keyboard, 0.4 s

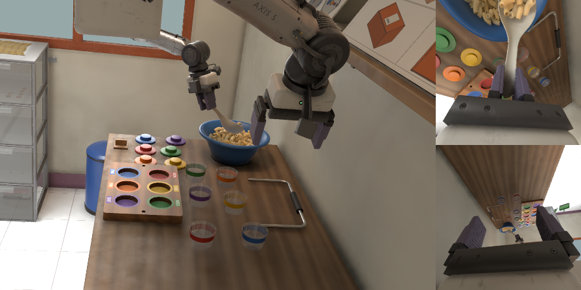R 153 302 797, -5 95 31, -99 0 -16, 94. L 38 547 1621, 34 93 -12, 70 -34 -63, 18. Base. Camera 775, 5 39 92, 99 -13 0

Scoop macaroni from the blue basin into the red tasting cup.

L> a7 r1 s35 i20 l5 x18
